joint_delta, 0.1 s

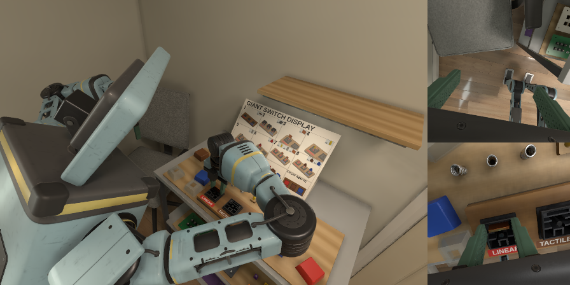R joints 140 42 -99 116 102 -87 72, 459 -170 61, 0 0 -100, 1 -100 0, 37. L joints 145 71 -89 129 109 -101 61, 383 309 122, 0 0 -100, 0 -100 0, 110. Torso joints 296. Base. Camera 58 -479 658, 61 52 -60, 67 -74 5

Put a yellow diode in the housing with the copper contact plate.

R510500510495514487497500 B500500500
